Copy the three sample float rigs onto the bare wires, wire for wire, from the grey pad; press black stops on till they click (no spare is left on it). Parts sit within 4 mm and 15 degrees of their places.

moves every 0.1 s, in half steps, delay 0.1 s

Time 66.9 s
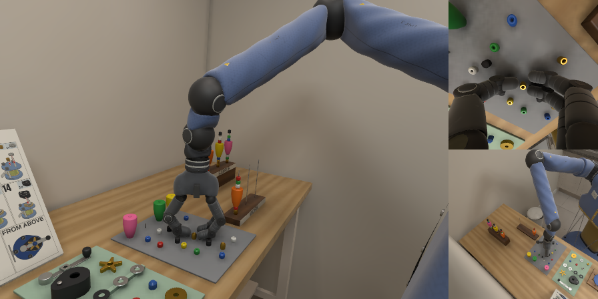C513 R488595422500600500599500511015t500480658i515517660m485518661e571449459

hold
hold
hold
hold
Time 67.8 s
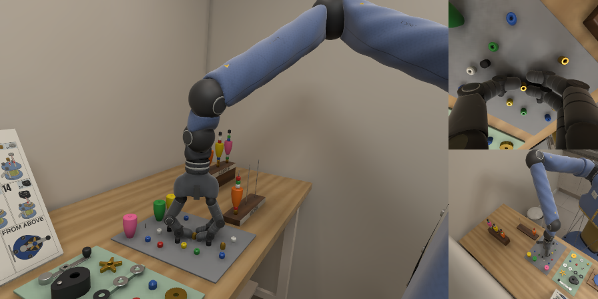C513 R488595421500600500599500511006t500485659i515513660m485514660e570448458

Rt500498500i500495500m500500499
Ri500495500m500500499
Rt500500499i500501500m500498499
hold
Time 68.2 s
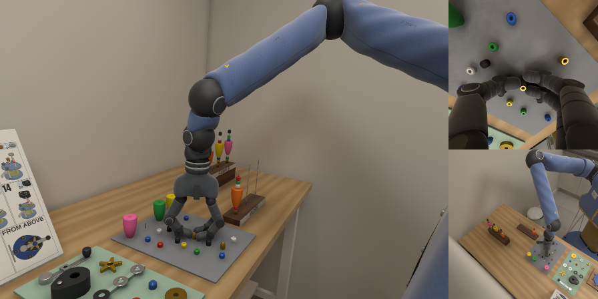C513 R488595421500600500599500511004t500484659i515508660m485514660e570448458

R500494498
R500486498
R500470498
R500450498
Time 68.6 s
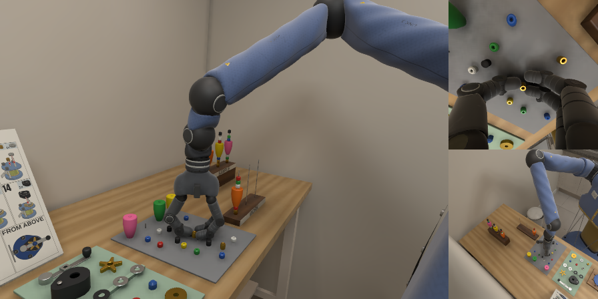C513 R488594421500600500599500511004t500485659i515511660m485513660e571448458

R502430502500502500500
R508416511500508500500
R518408525500512500500e551446496
R527410537500514498500
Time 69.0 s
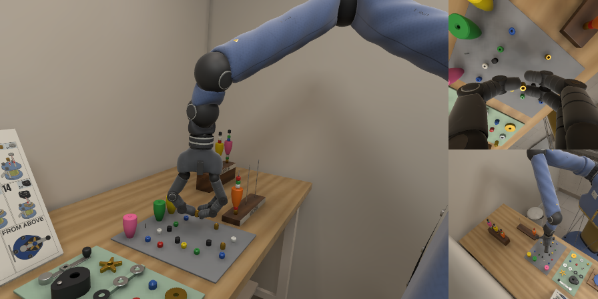C513 R490578424499600500600501508004t500485659i515511660m485513660e578439458

R533416548500516498500
R538426555500518498500
R545436562500518498500
R548446568500518498500e573478514
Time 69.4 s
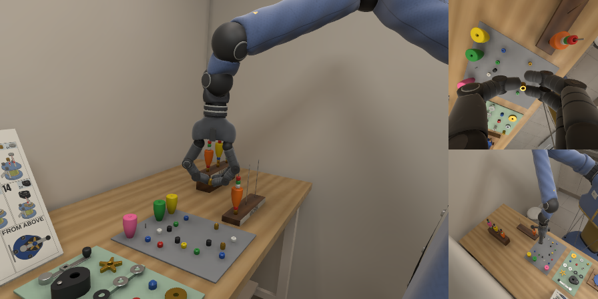C513 R498561435500600500600500495004t500485659i515511660m485513660e593429458

R551452573500518500500e573482514
R553458573500518498500e571486513
R555464576500516498500e567492513
R557472578500516498500e565496514
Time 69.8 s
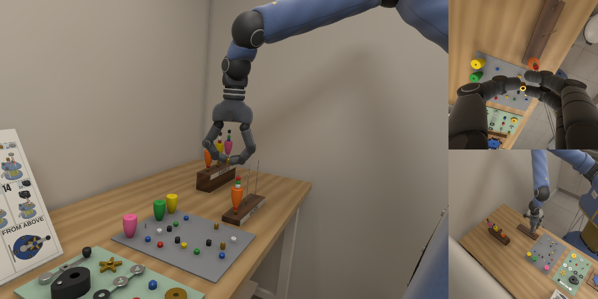C513 R509551451500600500598500482004t500485659i515511660m485513660e609424461

R556476580502518500500e565500514
R556482580502518498500e561504514
R558488580500518498500e555508513
R558492580500518498500
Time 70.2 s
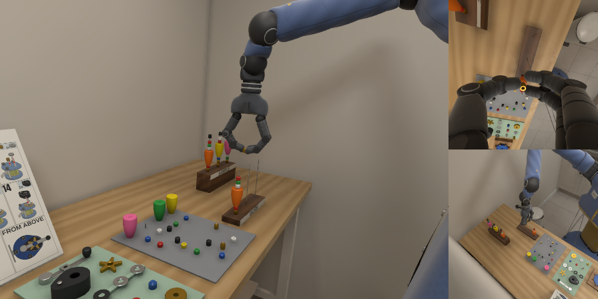C513 R522547469500600500595500469004t500485659i515511660m485513660e625424464

R555498576502516498500
R548504568502516498500
R535512548502516500500e532536525
R518518525502512500500e520544529
